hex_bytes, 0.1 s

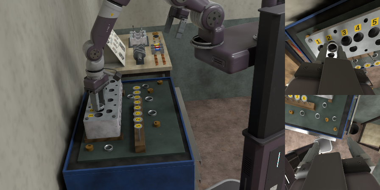R 107 465 1433, -36 92 -17, -44 0 90, 94. L -215 599 1035, -4 100 1, 47 1 88, 36. Base. Camera 736, -4 48 87, 100 8 0

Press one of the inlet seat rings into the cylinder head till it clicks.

8008008008008008000007FD7FA82B800800800FFB800800800
